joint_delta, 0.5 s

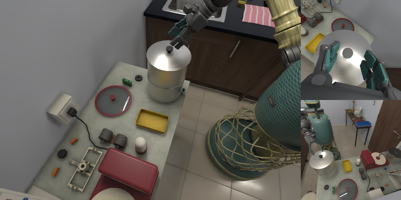R joints 142 45 63 116 93 67 63, 723 -145 372, 61 7 -79, 11 -99 0, 64. Torso joints 453. Camera 784 465 805, 4 -53 -85, -100 -9 0

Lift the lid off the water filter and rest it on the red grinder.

R460478488483462471513461 T499
